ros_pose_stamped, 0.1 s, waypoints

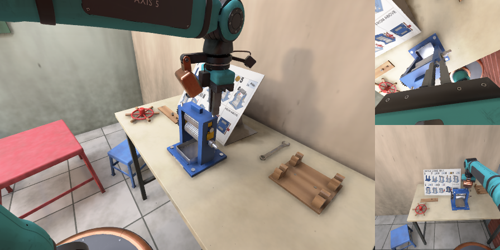R 543 -149 212, 0 -1 -100, -61 -80 1, 12. Camera 134 -351 448, 68 50 -54, 58 -81 -1
pose: {position: {x: 0.5430, y: -0.1492, z: 0.2116}, orientation: {x: 0.947, y: -0.320, z: -0.001, w: 0.003}}
gripper: {position: 0.0122}

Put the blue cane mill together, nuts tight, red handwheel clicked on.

pose: {position: {x: 0.5432, y: -0.1489, z: 0.2064}, orientation: {x: 0.947, y: -0.320, z: 0.000, w: 0.003}}
gripper: {position: 0.0004}
